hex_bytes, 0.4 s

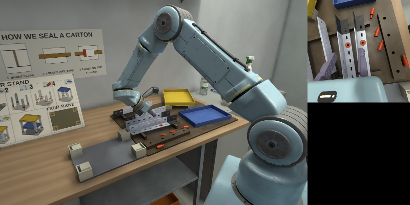R -6 384 796, 62 71 34, 49 0 -87, 56. Base. Camera 480, 0 38 93, 100 1 0

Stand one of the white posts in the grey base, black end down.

7C77E88977AA7FE85739D800800800
